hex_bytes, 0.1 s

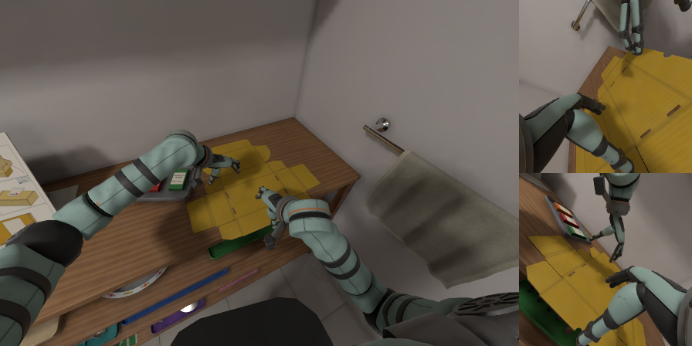R 27 467 283, -10 98 18, -44 -21 87, 81, tips 13 -10 103, 18 89 104, 3 90 105. L -108 466 410, -7 99 14, -84 1 -53, 81, tips 13 11 103, 18 -89 104, 3 -90 105. Base. Head -13 43. Camera 1420, 1 74 68, 100 -2 0

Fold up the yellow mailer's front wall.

8008008008008008002088008008007EC8008008076F7767800800800800800800000800800800800800800800800800800800800800800
